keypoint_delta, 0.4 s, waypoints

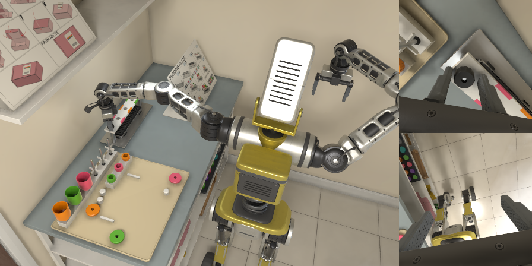R 545 835 1090, 0 100 0, 94 0 -34, 110. L -411 1126 1199, 0 100 0, -26 0 97, 42. Base. Camera 1250, 1 70 72, 100 -2 0

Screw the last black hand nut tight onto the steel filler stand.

R500500500 L500500499459500465541500536 B500500500
